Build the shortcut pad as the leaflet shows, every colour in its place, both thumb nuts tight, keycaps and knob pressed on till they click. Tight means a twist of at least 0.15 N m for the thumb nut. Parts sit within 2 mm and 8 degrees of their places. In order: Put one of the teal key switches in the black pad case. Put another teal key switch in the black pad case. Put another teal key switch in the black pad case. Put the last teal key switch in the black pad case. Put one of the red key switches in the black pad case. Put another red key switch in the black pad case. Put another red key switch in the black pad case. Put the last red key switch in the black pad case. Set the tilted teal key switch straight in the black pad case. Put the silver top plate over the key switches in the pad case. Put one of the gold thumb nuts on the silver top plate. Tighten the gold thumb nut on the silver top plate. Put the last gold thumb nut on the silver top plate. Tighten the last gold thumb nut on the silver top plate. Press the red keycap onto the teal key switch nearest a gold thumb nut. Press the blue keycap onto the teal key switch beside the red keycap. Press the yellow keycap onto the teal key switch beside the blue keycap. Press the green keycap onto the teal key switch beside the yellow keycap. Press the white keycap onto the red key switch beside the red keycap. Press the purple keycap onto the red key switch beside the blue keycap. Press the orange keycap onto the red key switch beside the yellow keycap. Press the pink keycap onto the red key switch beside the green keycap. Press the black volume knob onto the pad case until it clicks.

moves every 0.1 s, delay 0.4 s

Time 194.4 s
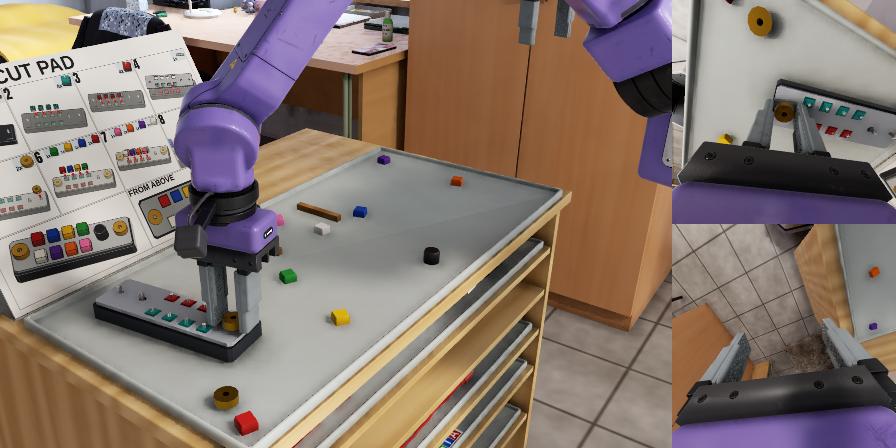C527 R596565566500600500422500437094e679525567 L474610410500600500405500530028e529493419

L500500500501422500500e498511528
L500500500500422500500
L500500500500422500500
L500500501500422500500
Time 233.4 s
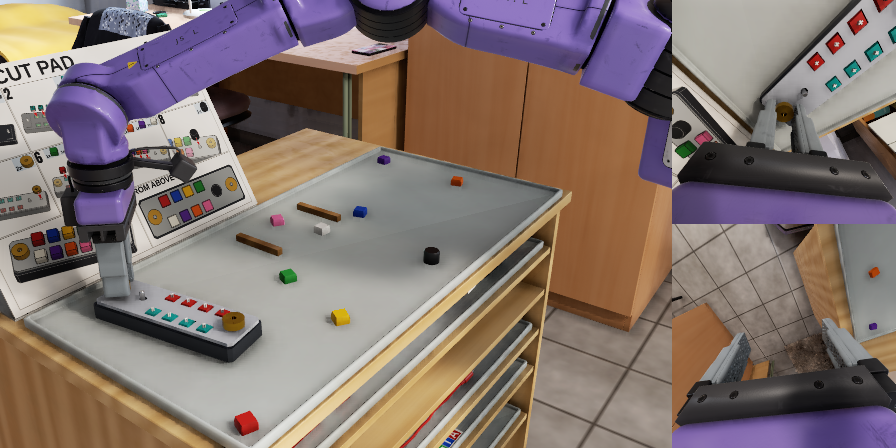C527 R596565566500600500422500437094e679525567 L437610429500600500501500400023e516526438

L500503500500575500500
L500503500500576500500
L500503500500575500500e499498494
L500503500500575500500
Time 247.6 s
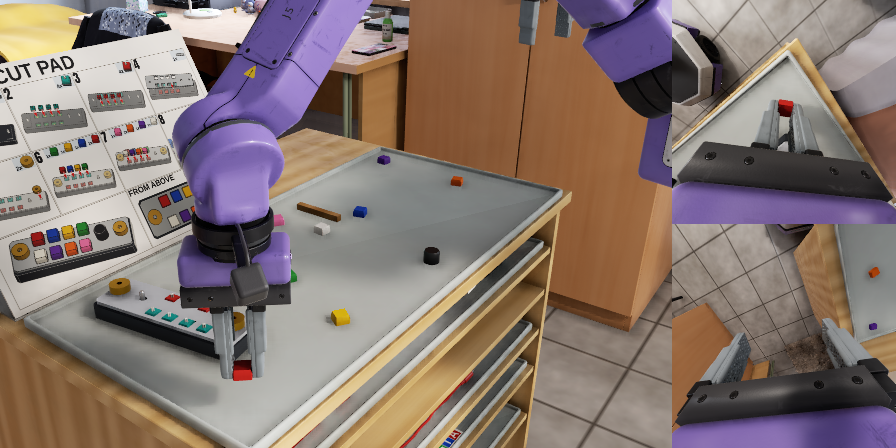C527 R596565566500600500422500437094e679525567 L479605385499600500401499489017e529493418

L476501540500459500500e494516530
L477503539501460500500e494518528
L482507532501467500500
L487510522501475501500
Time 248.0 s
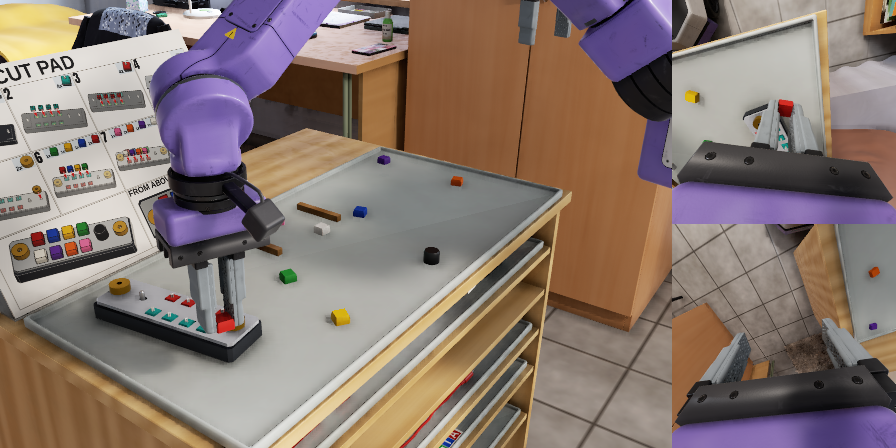C527 R596565566500600500422500437094e679525567 L472600396500600499415500447017e530494430

L493508512
L497504505500493501500
hold
hold
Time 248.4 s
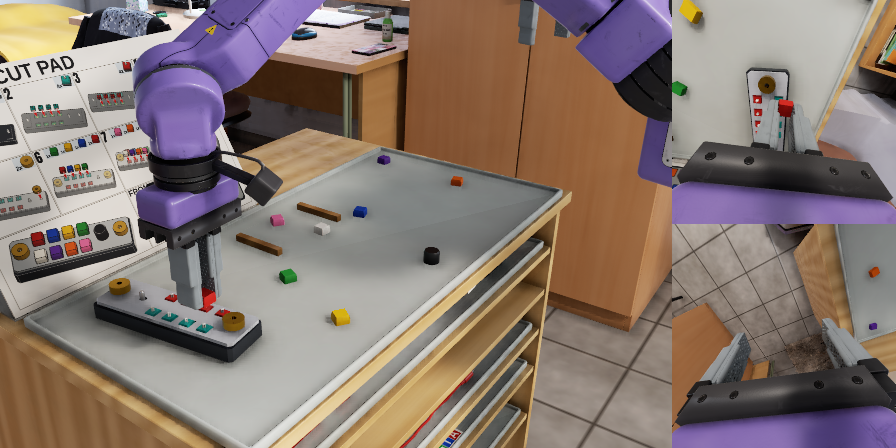C527 R596565566500600500422500437094e679525567 L465601408501600500445500417017e528500439

hold
hold
L500509500
L500518500
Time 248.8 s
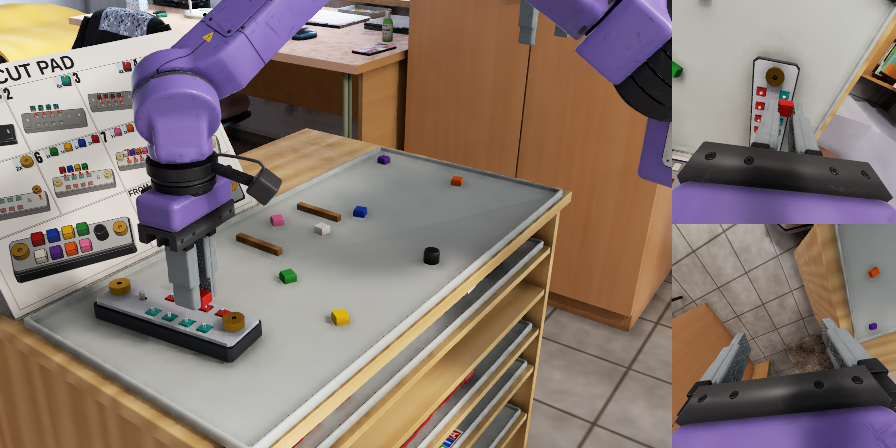C527 R596565566500600500422500437094e679525567 L464603410500600500452500412017e527502441

L500522500
L500521500
L500517500
L501514500
hold
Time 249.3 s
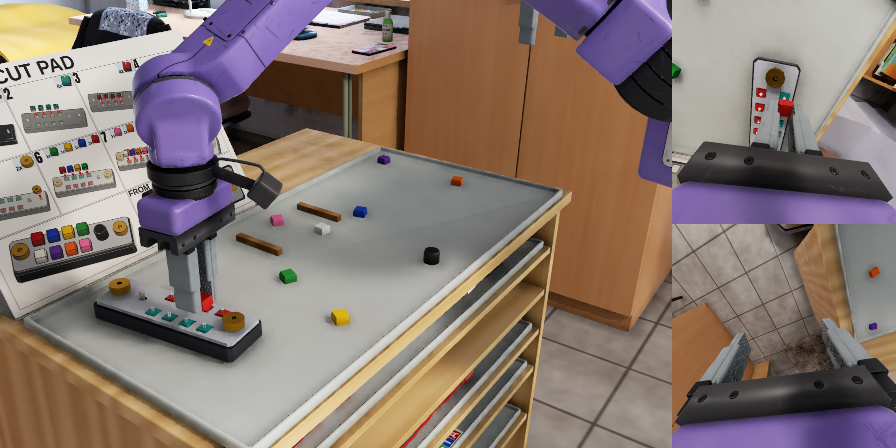C527 R596565566500600500422500437094e679525567 L464605410500600500453500412017e526503441

hold
hold
hold
L500502500
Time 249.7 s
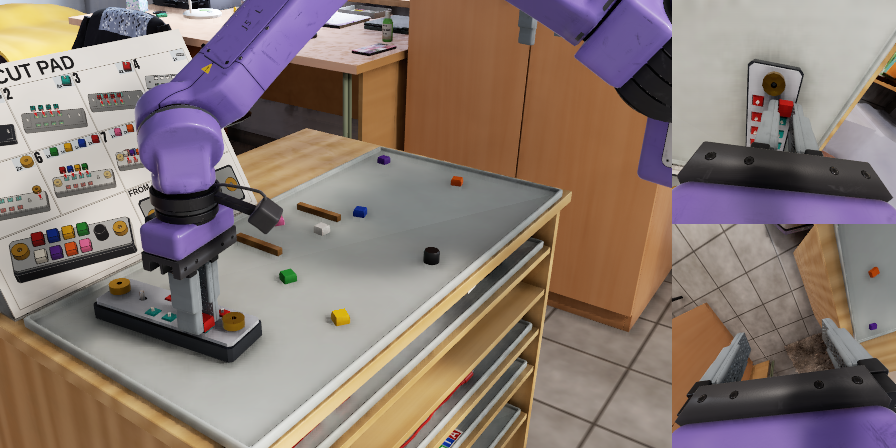C527 R596565566500600500422500437094e679525567 L464611410500600500452500412017e524506441

L500500500
L500499500
hold
hold
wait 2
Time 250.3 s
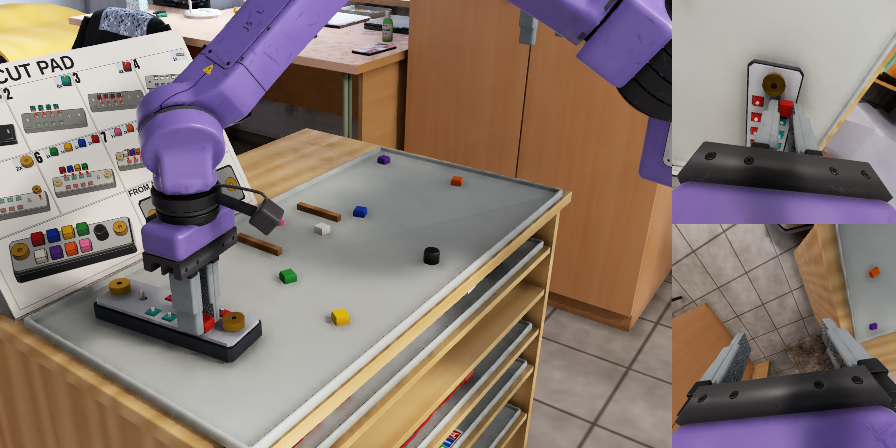C527 R596565566500600500422500437094e679525567 L464611410500600500452499412017e524506440

L501499500500500500515
L501499500500500500505
hold
L500500500
hold
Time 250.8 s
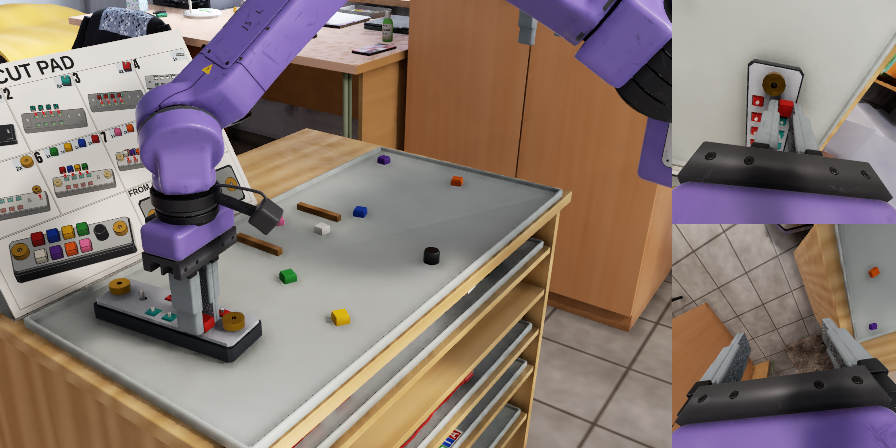C527 R596565566500600500422500437094e679525567 L464611410500600500452500412022e524505440

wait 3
L500491500
L501481501
L505474510e513486510
L512473521500499500511e519483518
L521478537500498500500e526482528
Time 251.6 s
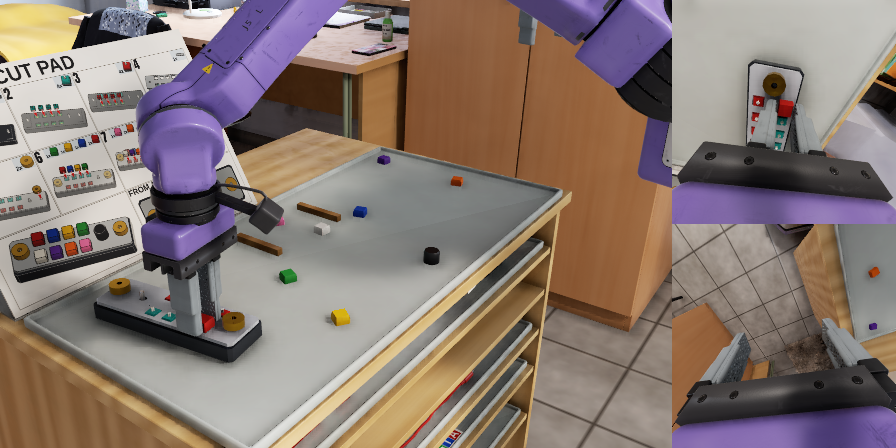C527 R596565566500600500422500437094e679525567 L464611410500600500452500412022e525505440

L527482550e532481533
L532488559500498499500e536483536
L534492563500497499500e538486536
L535496564500497499500e539489535
